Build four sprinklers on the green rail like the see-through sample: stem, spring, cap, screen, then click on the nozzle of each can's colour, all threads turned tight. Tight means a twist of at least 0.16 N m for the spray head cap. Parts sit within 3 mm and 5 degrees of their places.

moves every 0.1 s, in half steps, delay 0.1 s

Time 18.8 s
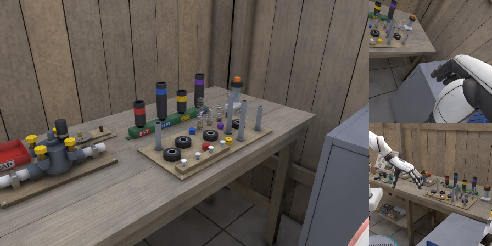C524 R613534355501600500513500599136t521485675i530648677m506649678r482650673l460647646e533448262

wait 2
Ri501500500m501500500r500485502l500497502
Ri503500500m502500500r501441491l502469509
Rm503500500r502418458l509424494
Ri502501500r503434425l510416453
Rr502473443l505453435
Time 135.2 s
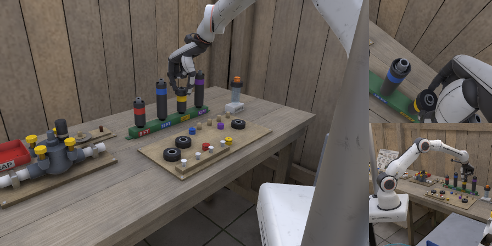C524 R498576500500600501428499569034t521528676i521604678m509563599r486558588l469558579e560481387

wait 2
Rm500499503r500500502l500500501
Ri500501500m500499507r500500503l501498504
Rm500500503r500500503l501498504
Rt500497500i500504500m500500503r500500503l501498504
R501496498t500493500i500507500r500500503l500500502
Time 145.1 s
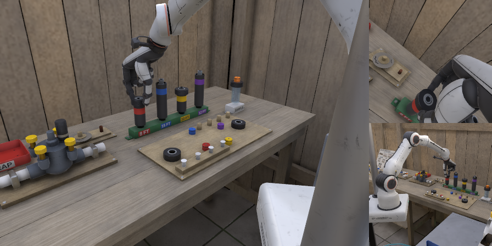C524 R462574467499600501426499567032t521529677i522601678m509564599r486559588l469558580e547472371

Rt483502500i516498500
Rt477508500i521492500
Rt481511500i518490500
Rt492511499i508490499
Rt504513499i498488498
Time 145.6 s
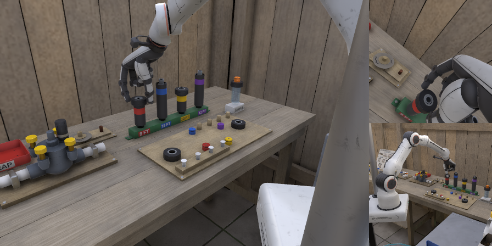C524 R462574467499600501426499567024t496534677i546596678m509564599r486559589l469558580e547472370

Rt510514499i493486497
Rt512510501i492489498
Rt512509501
Rt513508500i492490497
Rt514508499i490491497
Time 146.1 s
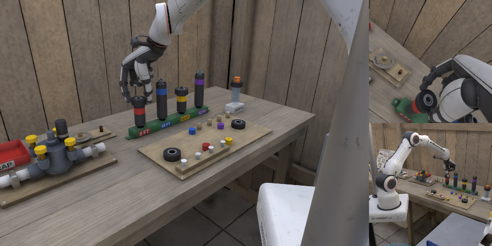C524 R462574467499600501426499567016t498539677i545591678m509564599r486559589l469558580e547472370

Rt516508498i489491496
Rt517510498i488491496
Rt517512497i489489496
Rt516513497i490488497
Rt512514497i492486497
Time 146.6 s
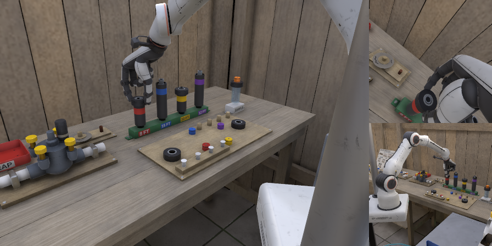C524 R462574467499600501426499567028t515532677i529599678m509564599r486559589l469558580e547472371

Rt505500500i495500500
Rt501497500i498502500
Rt500496499i500504499
R501498498t497497499i504503499
Rt487500500i512500500
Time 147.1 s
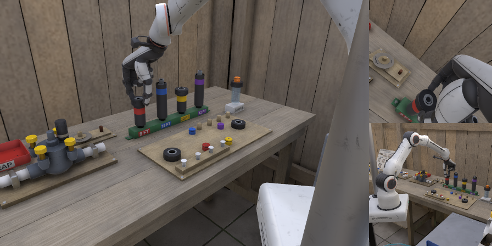C524 R462574467499600501426499567033t521528677i522602678m509564599r486559589l469558580e547472370

Rt479506500i520494500
Rt478511500i520489500
Rt487511500i512489500
Rt499512500i502489499
Rt508514500i494487498
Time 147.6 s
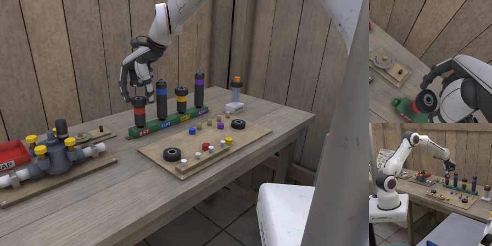C524 R462574467499600501426499567021t495536677i547593678m509564599r486559589l469558580e547472371

Rt510514499i492487497
Rt512509500i493490497
Rt513508500i492491497
Rt514507500i491491497
Rt515508499i489492497
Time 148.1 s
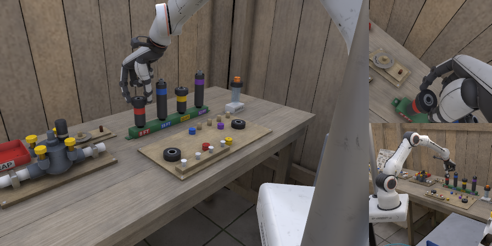C524 R462574467499600501426499567016t499540677i544591678m509564599r486559589l469558580e547472371

Rt517508498i489491496
Rt517510497i488490496
Rt516512497i489489496
Rt514514497i491487497
Rt511515497i495486497
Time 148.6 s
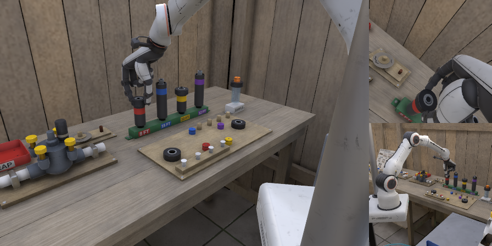C524 R462575467499600501426499567028t514531677i528599678m509564599r486559589l469558580e547472371

Rt504499499i498501500
Rt501496500i500504500
Rt499496500i502504500
Rt491499500i509501500
Rt482504500i518496500
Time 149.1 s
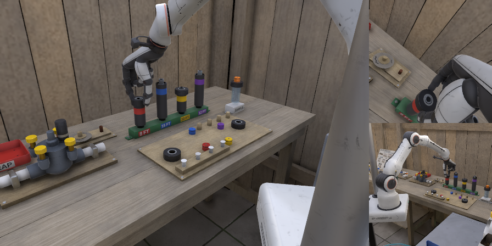C524 R462574467499600501426499567035t521527677i522603678m509564599r486559589l469558580e547472371

Rt477510500i521491500
Rt483511500i516489500
Rt494511499i505490499
Rt505513499i496488498
Rt510514499i492486497
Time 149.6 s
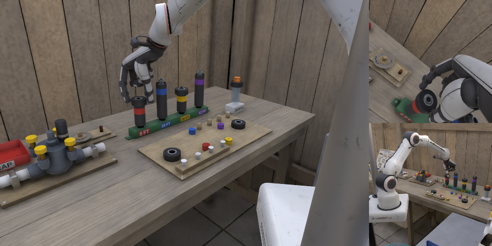C524 R462574467499600501426499567015t495540677i547590678m509564599r486559589l469558580e547472371

Rt512509501i493489498
Rt512508500i493490497
Rt513507500i492491497
Rt514508499i490492497
Rt516508498i489492496
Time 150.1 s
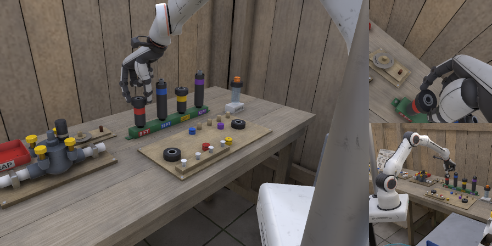C524 R462574467499600501426499567017t500539677i543591678m509564599r486559589l469558580e547472371

Rt517509498i489491496
Rt517511497i489489496
Rt515512497i490488497
Rt513514497i493487497
Rt505500500i496501500
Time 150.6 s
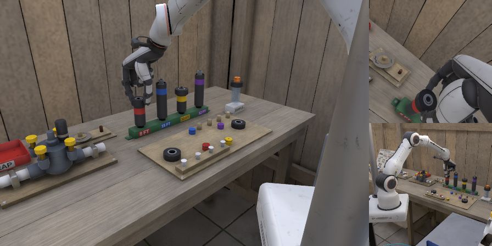C524 R462575467499600501426499567028t516531677i526599678m509564599r486559589l469558580e547472371

Rt502497500i499503500
Rt500496500i500504500
R501498498t495497500i506502500
Rt485501500i514499500
Rt478507500i521493500
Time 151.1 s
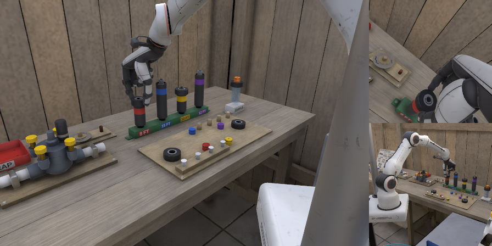C524 R462574467499600501426499567035t517527677i526603678m509564599r486559589l469558580e547472371

Rt479511500i519490500
Rt489511499i510490499
Rt501513499i499489498
Rt509514500i493487498
Rt510513500i492487498
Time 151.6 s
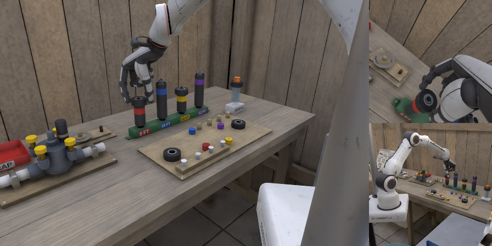C524 R462575467499600501426499567014t496541677i546590677m509564599r486559589l469558580e547472371

Rt512508501i493489498
Rt513508500i492490497
Rt515507499i491491496
Rt515508498i489491496
Rt516509498i488491496
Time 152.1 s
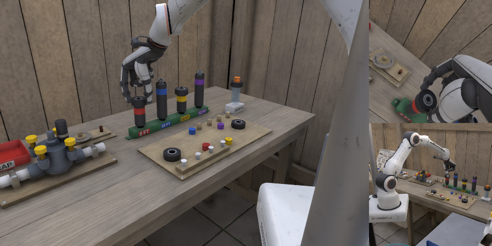C524 R462574467499600501426499567019t501538678i542593679m509564599r486559589l469558580e547472371

Rt516510497i488490496
Rt515512497i490488496
Rt514513497i493487497
Ri496486497
Rt503498500i498502500
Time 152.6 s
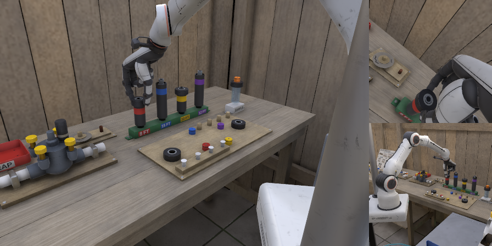C524 R462575467499600501426499567028t519531677i524599678m509564599r486559589l469558580e547472371

Rt500495500i499504500
Rt497495500i503504500
Rt489499500i511501500
R502498500t480505500i519495500
Rt478510500i521490500
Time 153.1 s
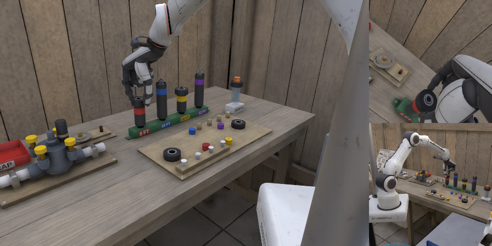C524 R462574467499600501426499567034t513527677i530603678m509564599r486559589l469558580e547472371

Rt485511500i514489500
Rt497512499i504490499
Rt506514500i495488498
Rt510514499i492486497
Rt512509500i492489497
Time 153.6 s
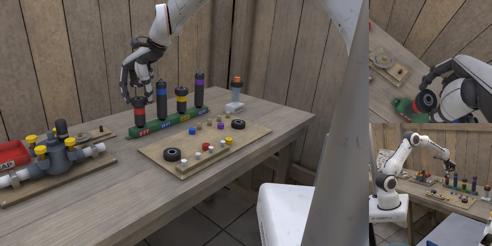C524 R462575467499600501426499567014t496541677i547590678m509564599r486559589l469558580e547472371

Rt513508500i492490497
Rt514507500i491490497
Rt515508499i490491497
Rt516509498i489491496
Rt516510497i488490496
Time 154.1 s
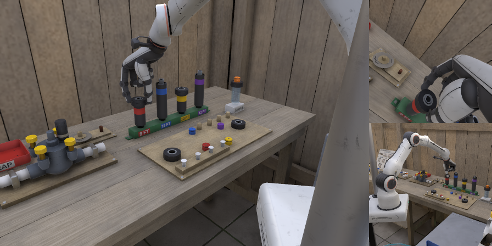C524 R462575467499600501426499567022t505535678i539595679m509564599r486559589l469558580e547472371

Rt516512497i489489496
R501496496t514513497i491487497
Rt511514497i493486497
Rt504499500i496501500
Rt501496500i499504500
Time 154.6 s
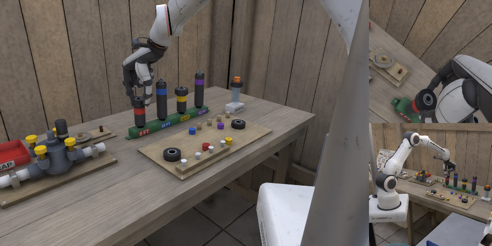C524 R462575467499600501426499567029t521531677i522600678m509564599r486559589l469558580e547472371

Rt499495500i501504500
Rt493498500i507502500
Rt483502500i516497500
Rt478508500i522492500
Rt481511499i519489499
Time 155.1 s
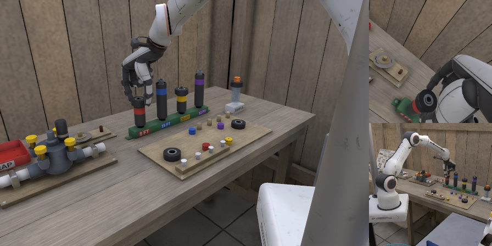C524 R462575467499600501426499567033t508528677i535602678m509564599r486559589l469558580e547472371

Rt492512499i508490499
Rt503513500i498488499
Rt509514500i492487498
Rt512509501i492489498
Rt512508500i492490497
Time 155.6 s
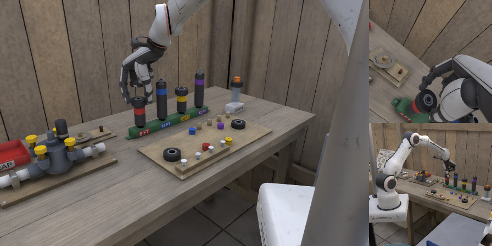C524 R462575467499600501426499567014t497541677i546590678m509564599r486559589l469558580e547472371

Rt513508500i492491497
Rt514508499i490491496
Rt516508498i489491496
Rt517509498i488491496
Rt517511497i489489496
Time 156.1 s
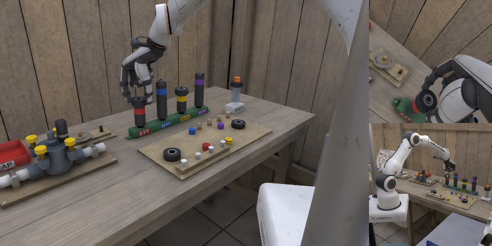C524 R462575467499600501426499567024t506534677i537596678m509564599r486559589l469558580e547472371

Rt515513497i490488497
Rt513514497i493486497
Rt505500500i495500500
Rt502497500i498502500
Rt501496500i500504500
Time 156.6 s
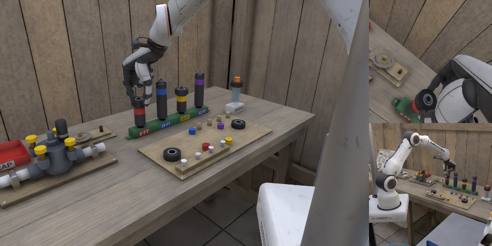C524 R462575467499600501426499567030t521530677i522601678m509564599r486559589l469558580e547472371

R501498498t497497500i504502500
Rt487500500i512499500
Rt479506500i520494500
Rt478511499i521490499
Rt487512499i512490499
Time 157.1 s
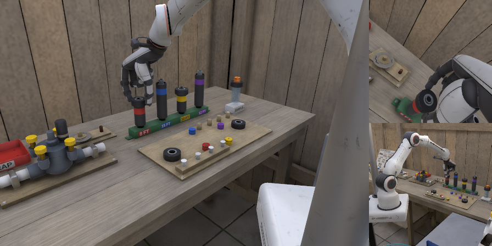C524 R462575467499600501426499567030t503530677i540600678m509564599r486559589l469558580e547472371

Rt498512500i501489499
Rt508513500i494487498
Rt510513499i492487497
Rt512508500i493490497
Rt512507500i492490497
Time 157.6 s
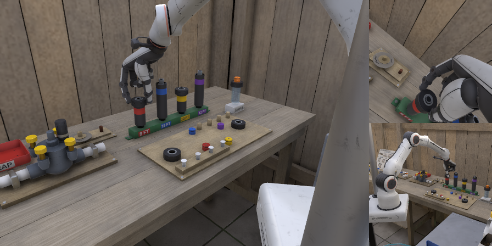C524 R462575467499600501426499567013t497542677i546590678m509564599r486559589l469558580e547472371

Rt514507500i491491497
Rt515507499i490492497
Rt517508498i489491496
Rt517510498i489490497
Rt516512497i489489496
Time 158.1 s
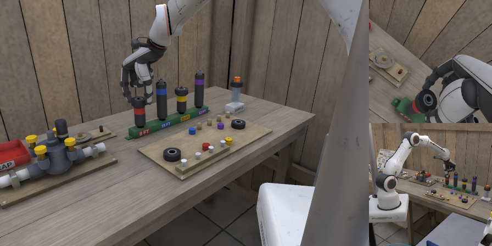C524 R462575467499600501426499567024t506535677i536596678m509564599r486559589l469558580e547472371

Rt514513497i491488497
Rt511515497i494487497
Rt504499500i497501500
Rt501496500i499504500
Rt499496500i502504500
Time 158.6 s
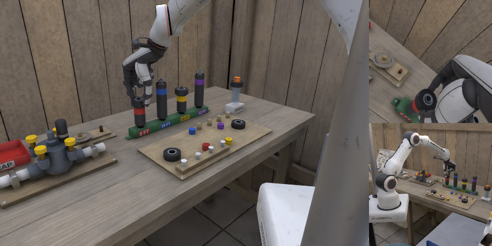C524 R462575467499600501426499567030t521530677i521600678m509564599r486559589l469558580e547472371

Rt491499500i509501500
Rt482504500i518496500
Rt478509500i522491500
Rt483511499i516489499
Rt494511499i505490499
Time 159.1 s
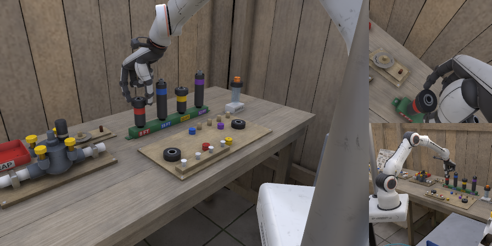C524 R462575467499600501426499567029t502531678i541599678m509564599r486559589l469558580e547472371

Rt504513500i496488499
R501498498t510514500i493487498
Rt512509501i493489498
Rt512508500i493490497
Rt513507500i491491497
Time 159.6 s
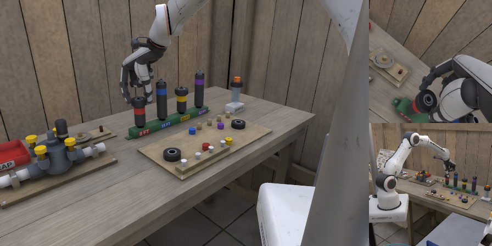C524 R462575467499600501426499567015t498541677i545590678m509564599r486559589l469558580e547472371

Rt514508498i490492496
Rt516508498i489492496
Rt517509497i489491496
Rt516511498i489490497
Rt515512497i490488497
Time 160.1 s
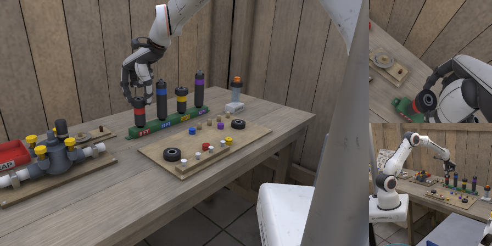C524 R462575467499600501426499567025t509534677i534597678m509564599r486559589l469558580e547472371

Rt513514497i493487497
Rt505499500i496501500
Rt502497500i499504500
Rt500496500i500504500
Rt495497500i505502500
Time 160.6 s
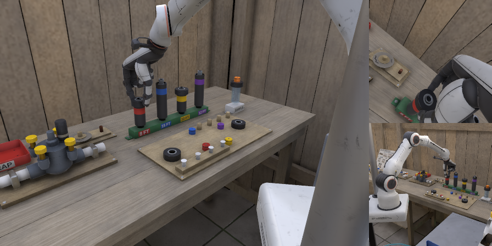C524 R462575467499600501426499567031t521529677i522601678m509564599r486559589l469558580e547472371

Rt485501500i514498500
Rt478507500i521493500
Rt479511500i520490500
Rt489511499i510490499
Rt501513499i499489498
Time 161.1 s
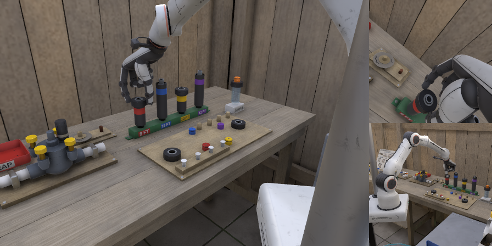C524 R462575467499600501426499567025t498533678i545597678m509564599r486559589l469558580e547472371

Rt509514500i493487498
Rt510513500i492487498
Rt513509501i493489498
Rt514508500i492490497
Rt515508499i491491496
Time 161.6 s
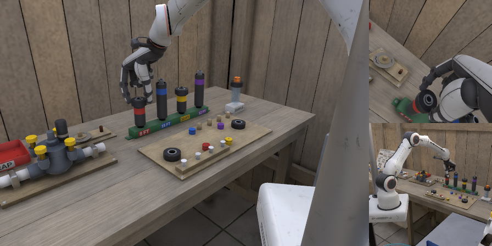C524 R462575467499600501426499567015t497540677i545590679m509564599r486559589l469558580e547472371

R501500498t515508498i489491496
Rt516509498i488491496
Rt516510497i488490496
Rt516512497i490489496
Rt513514497i492487497
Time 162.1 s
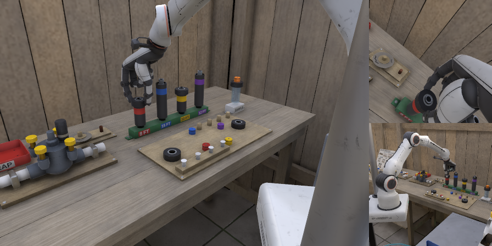C524 R462575467499600501426499567026t511532677i531598678m509564599r486559589l469558580e547472371

Rt510515497i495487497
Rt502498500i497502500
Rt500495500i500505500
Rt497496500i503504500
Rt489499500i511501500
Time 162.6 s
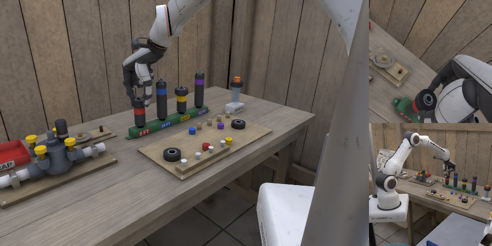C524 R462575467499600501426499567032t521529677i522602678m509564599r486559589l469558580e547472371

Rt481505500i519495500
Rt478510500i521490500
Rt485511500i514489500
Rt496512499i503490499
Rt506514499i495488498
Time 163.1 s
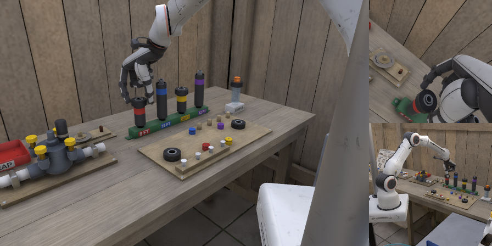C524 R462575467499600501426499567022t495535677i547594678m509564599r486559589l469558580e547472371

Rt510514499i492486497
Rt512509501i493489498
Rt513508500i493490497
Rt514508500i491491497
Rt515508499i489491497
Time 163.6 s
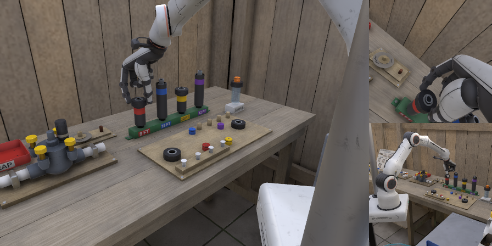C524 R462575467499600501426499567016t498539677i545591678m509564599r486559589l469558580e547472371

Rt517509498i488491496
Rt517510498i488490496
Rt517512497i490489496
Rt515513497i492487497
Rt512515497i494486497
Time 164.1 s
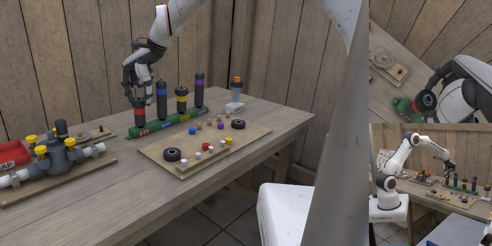C524 R462575467499600501426499567028t514532678i529599678m509564599r486559589l469558580e547472371

R501496496t504499500i496501500
Rt501496500i499504500
Ri501504500
Rt493498499i507502499
Rt483502500i516497500
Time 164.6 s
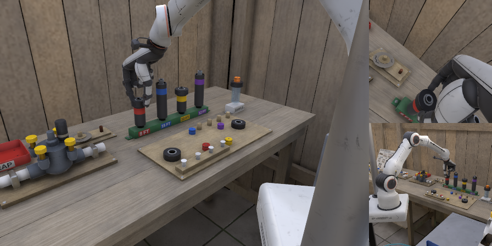C524 R462575467499600501426499567034t521528677i522603678m509564599r486559589l469558580e547472371

Rt477508500i521492500
Rt480511500i518489500
R501498498t492511499i508490499
Rt504513500i498488499
Rt510514500i492487498
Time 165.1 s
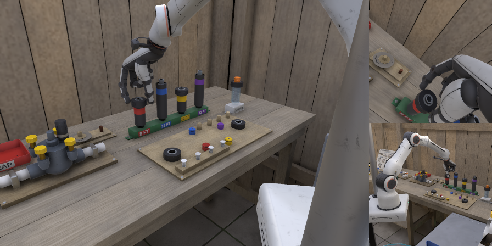C524 R462575467499600501426499567019t494538677i548592678m509564599r486559589l469558580e547472371

Rt512509501
Rt512509500i493490497
Rt513508500i492491497
Rt514508499i490491497
Rt516508498i489492496
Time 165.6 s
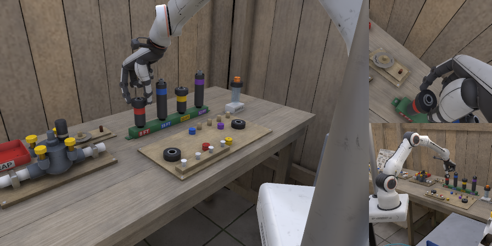C524 R462575467499600501426499567018t500538678i543592679m509564599r486559589l469558580e547472371

Rt517509498i488491496
Rt517511497i489490496
Rt516513497i490488497
Rt514514497i493487497
Rt506500500i495500500
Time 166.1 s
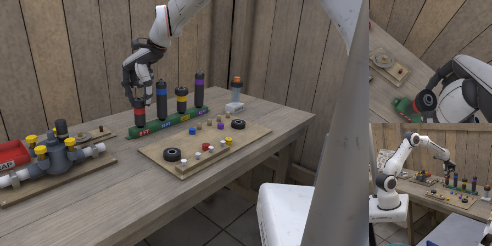C524 R462575467499600501426499567029t515531677i527599678m509564599r486559589l469558580e547472371

Rt502498500i498502500
Rt501496500i500504500
Rt497498499i504502499
Rt488501500i513499500
Rt479506500i520494500
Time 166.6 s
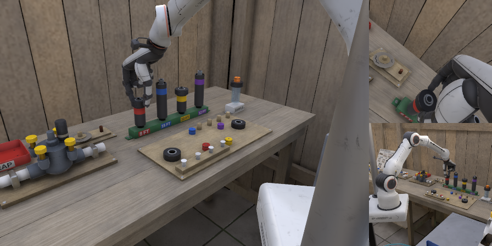C524 R462575467499600501426499567035t518527677i525603678m509564599r486559589l469558580e547472371

Rt478510500i520490500
Rt487511500i512490500
Rt499512500i501489499
Rt508514500i494487498
Rt510514499i492487497
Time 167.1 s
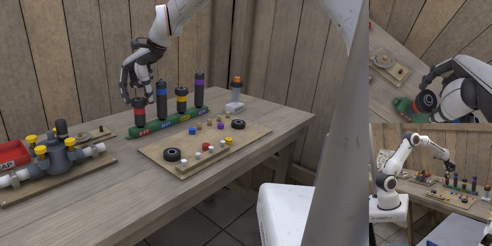C524 R462575467499600501426499567016t495540677i547590678m509564599r486559589l469558580e547472371

R501498498t512509500i493490497
Rt513507500i493491497
Rt514507500i491492497
Rt515508499i489492497
Rt516508498i488492496
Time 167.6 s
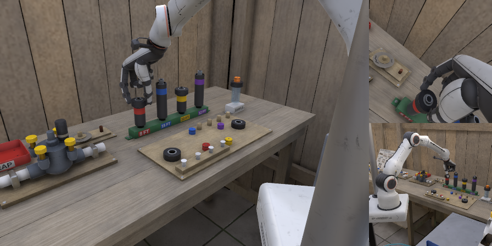C524 R462575467499600501426499567018t501538677i542592678m509564599r486559589l469558580e547472371

Rt517510497i489490496
Rt516512497i490489497
Rt514513497i492488497
Rt512515497i495487497
Rt504499500i497502500
